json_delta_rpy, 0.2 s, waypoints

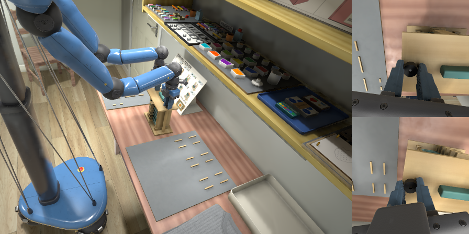R 593 -91 218, 0 0 -100, -38 92 0, 23. L 585 92 218, 0 0 -100, -9 -100 0, 26. Base. Camera 173 -966 954, 37 67 -64, 92 -35 17

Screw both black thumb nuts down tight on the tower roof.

{"right": {"position": {"x": -1.0, "y": -0.6, "z": 0.7}, "rotation": {"roll": 0.0, "pitch": 0.0, "yaw": 0.4}, "grip": 0.41}, "left": {"position": {"x": 0.1, "y": 0.1, "z": 0.5}, "rotation": {"roll": -0.4, "pitch": 0.2, "yaw": 0.3}, "grip": 0.41}, "base": {"forward": -0.2, "left": 0.1, "turn_left": 0.0}}
